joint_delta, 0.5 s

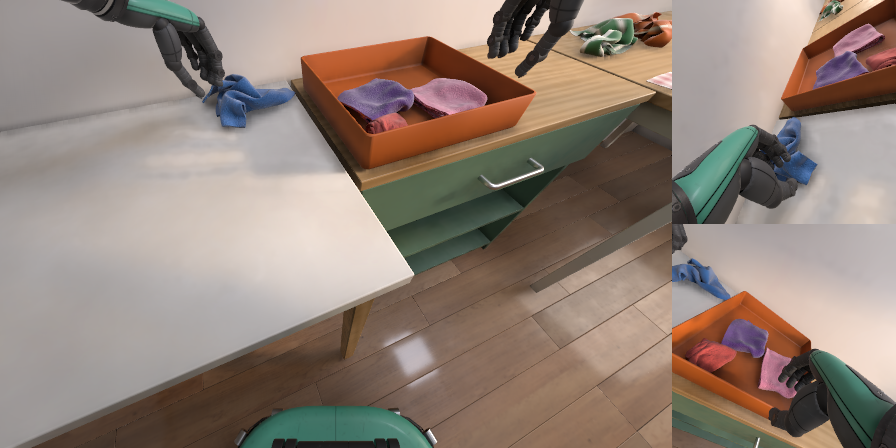R joints 98 54 -43 97 72 -85 16, 641 -251 951, 9 3 -100, 94 32 10, 37, tips 15 21 125, 21 73 125, 4 73 125, -12 74 122, -28 76 109. L joints -36 128 62 86 109 -48 1, 690 225 893, 9 -5 -99, -87 48 -10, 24, tips 15 -28 124, 21 -67 125, 4 -66 125, -12 -67 122, -27 -69 109. Torso joints 80. Base. Head 0 32. Camera 246 0 1084, 59 0 -81, 0 -100 0

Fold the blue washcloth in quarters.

R500500500500500500500501t500500500i500500500m500500500r500500500l500500500 L455565502436508538503501t500500500i500499501m500500500r500500500l500500500 B500500500
